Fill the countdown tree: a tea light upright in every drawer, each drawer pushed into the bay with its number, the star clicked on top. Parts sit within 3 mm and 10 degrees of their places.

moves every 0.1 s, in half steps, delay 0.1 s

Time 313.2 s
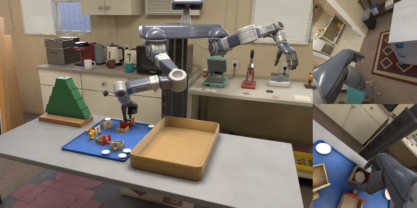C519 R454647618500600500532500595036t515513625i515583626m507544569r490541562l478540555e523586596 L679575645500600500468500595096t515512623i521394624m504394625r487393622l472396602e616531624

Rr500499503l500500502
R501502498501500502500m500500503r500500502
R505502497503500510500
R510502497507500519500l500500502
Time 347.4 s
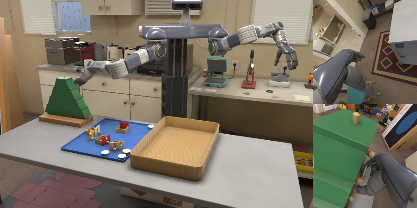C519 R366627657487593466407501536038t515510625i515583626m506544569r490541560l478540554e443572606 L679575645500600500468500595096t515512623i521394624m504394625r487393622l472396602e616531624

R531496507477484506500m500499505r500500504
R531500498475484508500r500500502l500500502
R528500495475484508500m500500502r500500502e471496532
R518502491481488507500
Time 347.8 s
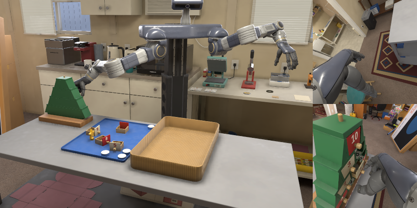C519 R372626657487586450403501526036t515511625i515582626m506543573r490541564l478540557e439573610 L679575645500600500468500595096t515512623i521394624m504394625r487393622l472396602e616531624

R510500489486492504500r500499501l500500502
R505500486r500499501
R500502484r500499501l501500501
R495502481
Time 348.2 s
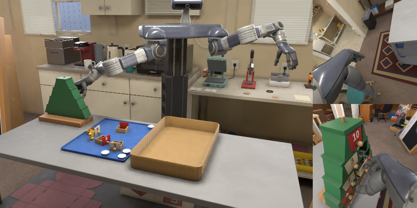C519 R374626655488581442402500521036t515512625i515582626m506544574r490540565l478540559e437572613 L679575645500600500468500595096t515512623i521394624m504394625r487393622l472396602e616531624

R495500481
R496500485
R496500486
hold
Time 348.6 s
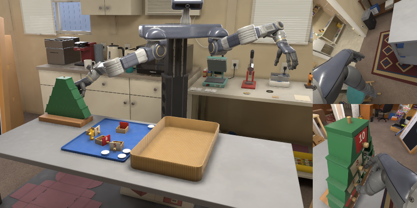C519 R372626652488581443402500521036t515512625i515582625m506544574r490540566l479540559e439572611 L679575645500600500468500595096t515512623i521394624m504394625r487393622l472396602e616531624

R501500496
hold
hold
R508498516t500499500i501503500
R519490534e479498524
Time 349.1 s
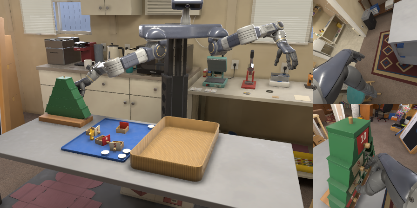C519 R372626651488581443402500521036t515512625i514581625m506544574r490540566l479540559e439572610 L679575645500600500468500595096t515512623i521394624m504394625r487393622l472396602e616531624

R536468528504500499500e489486507
R551446505508500498500t500499500i500501500e510478481
R556432477512500499500i500499500e532474457
R557428456514502496500i500499500e549470444
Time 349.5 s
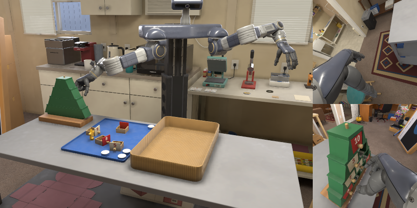C519 R379619656488583445402500521038t515511625i515584625m506544574r490540566l479540559e439569610 L679575645500600500468500595096t515512623i521394624m504394625r487393622l472396602e616531624

R562434445514502496500e566468435
R567446441515500496500
R570468436517500495500
R576492433517502495500
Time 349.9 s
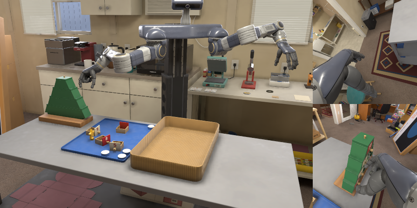C519 R393605646490589455403500522038t515510625i515583625m506544574r490540566l479540559e454563595 L679575645500600500468500595096t515512623i521394624m504394625r487393622l472396602e616531624

R577516430517502494500e643518453
R576530433517502494500e655518468
R572542436517502495500e661524491
R569550439517500495500e660524510
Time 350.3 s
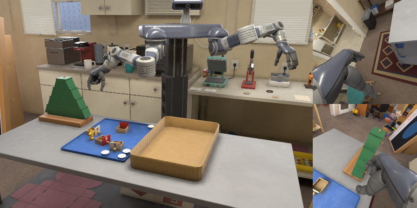C519 R410607632492594467403501524038t515510625i515583625m506544574r490540566l479540559e487567584 L679575645500600500468500595096t515512623i521394624m504394625r487393622l472396602e616531624

R567554439517500495500e654514528
R565558440515502496500e643500541
R565560440515502496500e622486549
R565560442515502496500
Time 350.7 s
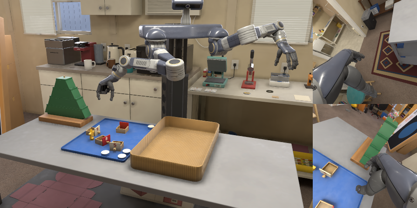C519 R426620618495598481403500526038t515510625i515583625m506544574r490540566l479540559e529569593 L679575645500600500468500595096t515512623i521394624m504394625r487393622l472396602e616531624

R565558442515502496500
R562556443515502496500
R555552449514502496500
R548546454512502497500
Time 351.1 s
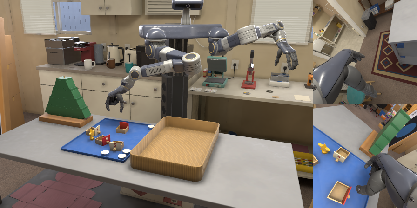C519 R439631607497600492404500527038t515510625i515583625m506544574r490540566l479540559e542564601 L679575645500600500468500595096t515512623i521394624m504394625r487393622l472396602e616531624

R540538463510502497500
R532530471508502498500
R518518483
R507508494501500498500
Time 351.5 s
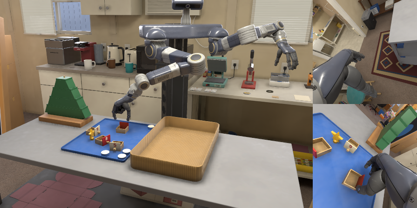C519 R448640599499600499404499528038t515510625i515583625m506544574r490540566l479540559e548567607 L679575645500600500468500595096t515512623i521394624m504394625r487393622l472396602e616531624

hold
hold
hold
hold
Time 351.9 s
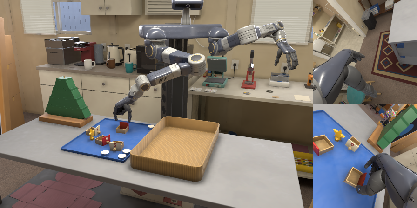C519 R449640599500600500404500528038t515510625i515583625m506544574r490540566l479540559e548567608 L679575645500600500468500595096t515512623i521394624m504394625r487393622l472396602e616531624

R499502496
R499504496
hold
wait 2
R497520495
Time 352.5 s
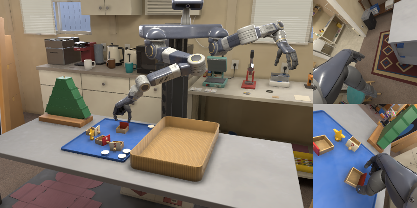C519 R449641599500600500404500528038t515510625i515583625m506544574r490540566l479540559e548568607 L679575645500600500468500595096t515512623i521394624m504394625r487393622l472396602e616531624

R496538493e488516493
R497542495
R499538496
R499532496
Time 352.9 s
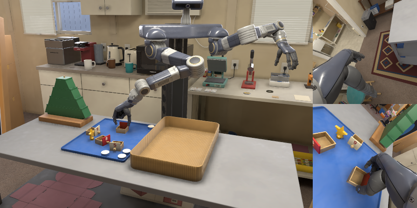C519 R448647598500600500404500528038t515510625i515583625m506544574r490540566l479540559e547571607 L679575645500600500468500595096t515512623i521394624m504394625r487393622l472396602e616531624

R499526498
hold
R501506498
R501502498
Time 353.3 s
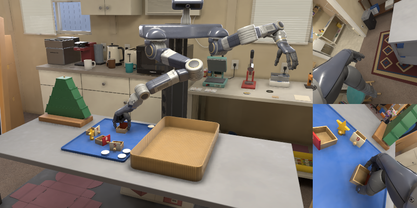C519 R448652598500600500404500528038t515510625i515583625m506544574r490540566l479540559e546574607 L679575645500600500468500595096t515512623i521394624m504394625r487393622l472396602e616531624

hold
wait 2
Rt500507500i500492500
Rt500511500i500488500
Rt500511500i500488500
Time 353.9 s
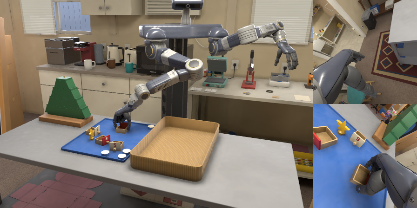C519 R448652598500600500404500528034t515513625i515580626m506544574r490540566l479540559e546574607 L679575645500600500468500595096t515512623i521394624m504394625r487393622l472396602e616531624

Rt500502499i500497499
Rt500510498i501489498m500500498r500500498l500500498
Rt501518497i502482497m500500497r500500497
Rt501520497i502480497m500500497l500500497
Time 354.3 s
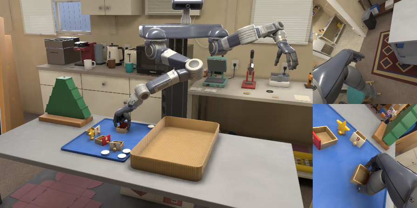C519 R448652598500600500404500528032t515514624i515578625m506544573r490540565l479540558e546574607 L679575645500600500468500595096t515512623i521394624m504394625r487393622l472396602e616531624

Rt502522496i503479496m500500497r500500497
Rm500500497r500500497l501501498
Ri502479496m500500497l501501498
R499498498500502500500m500500497r500500497l500501498
R502488499500506500500
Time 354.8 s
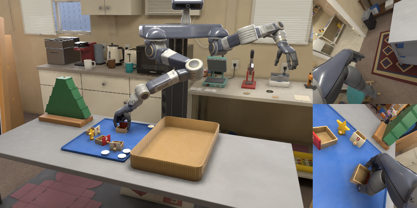C519 R448652598500600500404500528031t515514624i516577626m506544569r490540561l479540555e546574607 L679575645500600500468500595096t515512623i521394624m504394625r487393622l472396602e616531624

R504486499500514500500m500500497r500501497l500500498
R506494498500520500500
R506500500502526499500m500500497l500501498e494498493
R507502502502532499500
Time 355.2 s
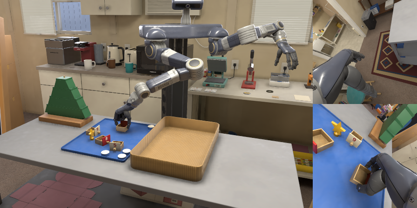C519 R449650598500600499407500537031t515514624i515577625m506544566r490541558l479541553e546574607 L679575645500600500468500595096t515512623i521394624m504394625r487393622l472396602e616531624

R507502502500532500500m500501498r499501499l500501498
R505502503500528500500
R507502502500526500500
R506502500500522500500r500502499
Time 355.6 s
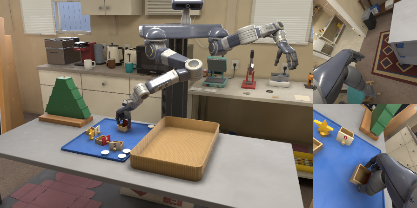C519 R450649599500600500418500557032t515514624i515577625m506545563r490542557l478542551e544574606 L679575645500600500468500595096t515512623i521394624m504394625r487393622l472396602e616531624

R504502499500518500500e489494488
R504506499502516499500
R504510499502512499500
R502514499500508500500
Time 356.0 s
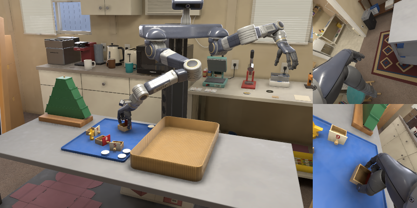C519 R452650600500600500428500569032t515514624i515577625m506545563r490543556l478542551e542574604 L679575645500600500468500595096t515512623i521394624m504394625r487393622l472396602e616530624

R500514500
R500508500
hold
hold
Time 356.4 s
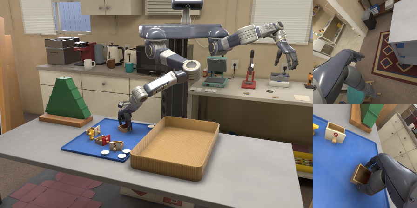C519 R452652600500600500430500572032t515514624i515577625m506545563r490543556l478542550e542575604 L679575645500600500468500595096t515512623i521394624m504394625r487393622l472396602e616531624

Rt500511499i501489499
Rt501500500i500499500
Rt500498500i500501500
Rt500497500i500502500
Rt500497500i500504500
Rt500497500i500504500
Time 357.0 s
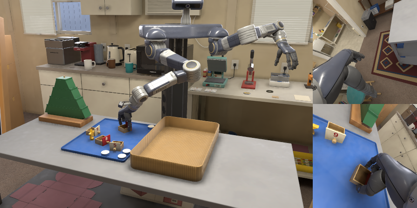C519 R452652600500600500430500572036t515511624i515580626m506545563r490543556l478542550e542575604 L679575645500600500468500595096t515512623i521394624m504394625r487393622l472396602e616531624

Rt500498500m500499502r500499502l500499501
Rt499500500m500499506r500498504l500499503
Rt500501500m500498507r500497505l501498506
Rm500499507r500499506l500499504
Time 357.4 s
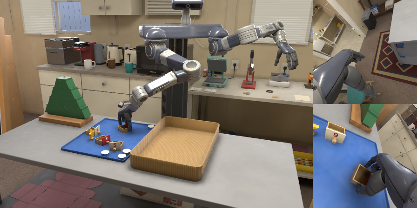C519 R452652600500600500430500572039t515509624i515583626m506544567r490542558l478541552e542575604 L679575645500600500468500595096t515512623i521394624m504394625r487393622l472396602e616531624

Rm500500505
Rm500501504r500501503l500500502
Rr500500502
R499490498t500505500i501496500r500499503l501499504
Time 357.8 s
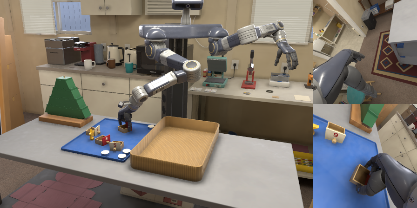C519 R452652600500600500430500572038t515510624i515583626m506543573r490541564l478540557e542575604 L679575645500600500468500595096t515512623i521394624m504394625r487393622l472396602e616531624

R499468498r500499502
R496454478500496500500i500496500
R490450447500488500500t500501500e494470485
R484458422500482500500t500508499i500491499m500500499r500500499l500500499e484474479
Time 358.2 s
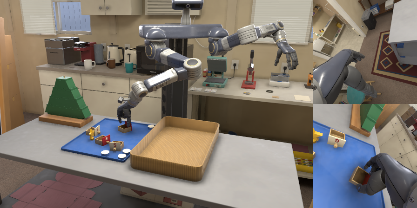C519 R451644597499600500429500570032t515515624i515579626m506544574r490540566l479539560e542573603 L679575645500600500468500595096t515512623i521394624m504394625r487393622l472396602e616531624

R480472406502478499500t500502500i500497500m500499500r499500500e476488477
R477482396500476500500t500509499i501490499m500500498r500500498l500500498e469494475
R477488394500474500500t500497500i500503500m500500501r500500501l500500501e464498474
R477494394500474500500r500500501e460498473
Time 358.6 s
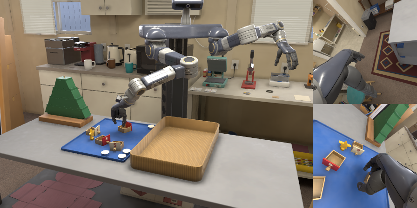C519 R446637576500600500418500557022t515521624i515572625m506543573r490540565l478539559e537569598 L679575645500600500468500595096t515512623i521394624m504394625r487393622l472396602e616531624

R479502394498474501500r500500501e456500472
R479508396498474501500e452502473
R478516398500476500500
R479520404500478500500
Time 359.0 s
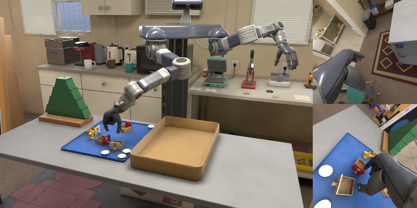C519 R441638550500600501407499537029t515516624i515577625m506544574r490540566l478539560e523570591 L679575645500600500468500595096t515512623i521394624m504394625r487393622l472396602e616531624

R482522414498480501500
R485520427498482499500
R488516439498484499500e453502487
R493512458498490501500e469498492
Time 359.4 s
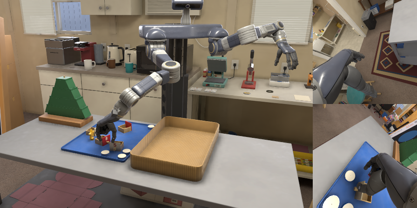C519 R437641535500600501403500525029t515516624i515577625m506544574r490540566l478539560e513573588 L679575645500600500468500595096t515512623i521394624m504394625r487393622l472396602e616531624

R497506480
hold
hold
hold
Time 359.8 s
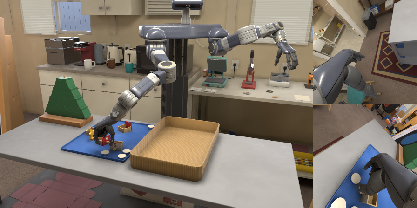C519 R436642531500600500403500522029t515516624i515577625m506544574r490540566l478539560e509573587 L679575645500600500468500595096t515512623i521394624m504394625r487393622l472396602e616531624

R501522496
R500540494
R499544496
R499538496
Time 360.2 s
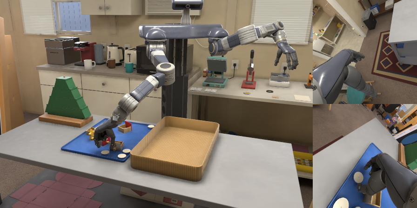C519 R436648531500600500403500522029t515516624i515577625m506544574r490540566l478539560e506576587 L679575645500600500468500595096t515512623i521394624m504394625r487393622l472396602e616531624

R499532498
R499524498
R501514498
R501506498
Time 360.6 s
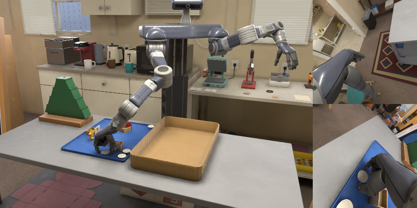C519 R436653531500600500403500522029t515516624i515577625m506544574r490540566l478539560e504579588 L679575645500600500468500595096t515512623i521394624m504394625r487393622l472396602e616531624

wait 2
Rt500504500i500496500
Rt500512500i500489500
Rt500505500i500496500m500500499r500500499l501500499
Rt500501500i500499500m499500500r500501500l501500500
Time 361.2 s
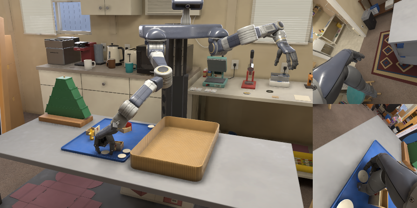C519 R436653531500600500403500522021t515522624i515571625m506544574r490540566l478539560e504579588 L679575645500600500468500595096t515512623i521394624m504394625r487393622l472396602e616531624

Rt500501499i500497499m500500499l500500499
Rt500505499i500493499m500500497r500500497l500500498
R501498498i500494499r500500497
R501472498m500500497r500500497l501500497
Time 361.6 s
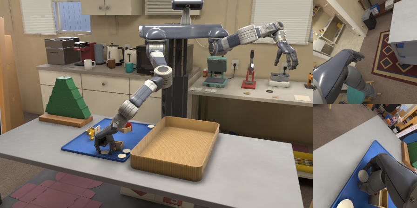C519 R436653531500600500403500522021t515521624i515571625m506544573r490541565l479539559e504579588 L679575645500600500468500595096t515512623i521394624m504394625r487393622l472396602e616531624

R503444503m500500497r500500497e531464494
R509442533500508500500m500500497l501501498e556462502
R516456568500518500500m500500497r500500497l500501498e573474512
R521478590502522499500e575484520
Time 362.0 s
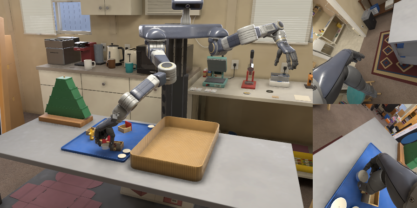C519 R437644534500600500403500525021t515521624i515570625m506544569r490540561l479539556e511574587 L679575645500600500468500595096t515512623i521394624m504394625r487393622l472396602e616530624

R524496599502524499500e571492525
R524502601502526499500m500501499r500501499l500501499e563496527
R523502604502526501500e557496527
R523504604501526502500e550496526
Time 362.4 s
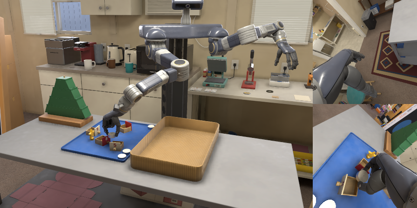C519 R442640556500600500409500542021t515521624i515570625m506544567r490541560l479540554e526571592 L679575645500600500468500595096t515512623i521394624m504394625r487393622l472396602e616530624

R522504602500526500500e544496526
R522502600502526499500e537496523
R521502596502524499500e533496523
R520502586502522499500e528494520
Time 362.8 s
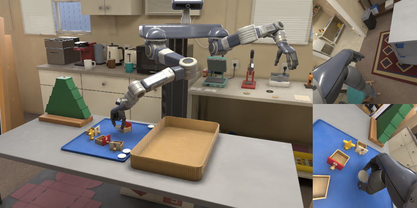C519 R447641579500600499419500559021t515521624i515570625m506545566r490541559l478541554e537570598 L679575645500600500468500595096t515512623i521394624m504394625r487393622l472396602e616531624

R517502574502520499500e523496517
R514504561502516499500e516498512
R510504547502512499500e513496509
R505502526
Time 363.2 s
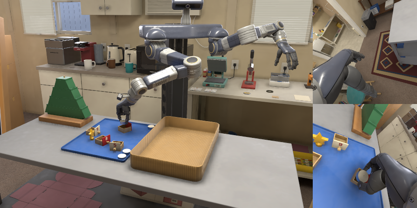C519 R451641596500600500429500570021t515521624i515570625m506545566r490541559l478541554e542570602 L679575645500600500468500595096t515512623i521394624m504394625r487393622l472396602e616531624

hold
hold
hold
R499518496500502500500
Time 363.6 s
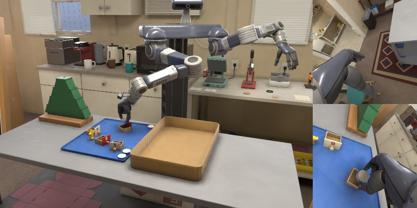C519 R451641600500600500431500572021t515521624i515570625m506545566r490541559l478541554e543569603 L679575645500600500468500595096t515512623i521394624m504394625r487393622l472396602e616531624

R497532497500504500500
R497534497
R499526496
R501516498
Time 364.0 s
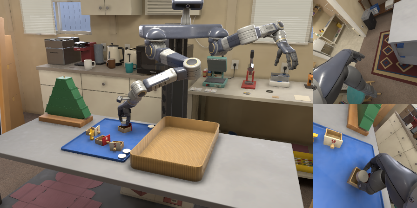C519 R451646600500600500432500573021t515521624i515570625m506545566r490541559l478541554e542573603 L679575645500600500468500595096t515512623i521394624m504394625r487393622l472396602e616531624

hold
hold
hold
Rt500503500i501498500
Rt501500500i500499500
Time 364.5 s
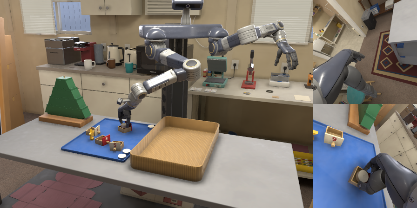C519 R451648600500600500432500573021t515521624i515570625m506545566r490541559l478541554e541574603 L679575645500600500468500595096t515512623i521394624m504394625r487393622l472396602e616531624

Rt500498500i500502500
Rt500497500i500503500
Rt500496500i500504500
Rt500492500i500509500m500500502r500500502l500500501
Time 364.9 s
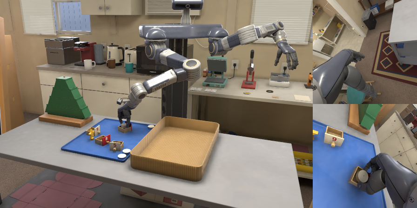C519 R451647600500600500432500573024t515519624i515572625m506545566r490541559l478541554e541574603 L679575645500600500468500595096t515512623i521394624m504394625r487393622l472396602e616531624

Rt500491500i500510500m500499505l500498503
Ri500508500m500499505l500499504
Rm500499505r500500502l500499504
Rl501499502
